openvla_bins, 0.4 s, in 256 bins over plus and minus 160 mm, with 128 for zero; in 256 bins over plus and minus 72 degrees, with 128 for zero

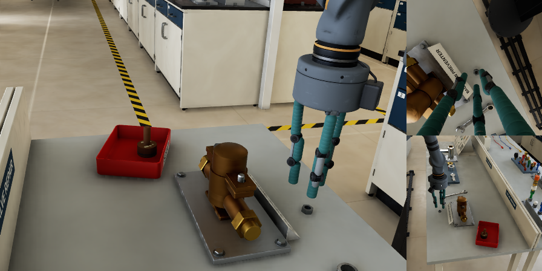R 173 73 665, -7 90 42, 87 -15 47, 36. Camera 396, 6 -91 -42

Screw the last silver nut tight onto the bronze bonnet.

130 138 131 129 120 123 72
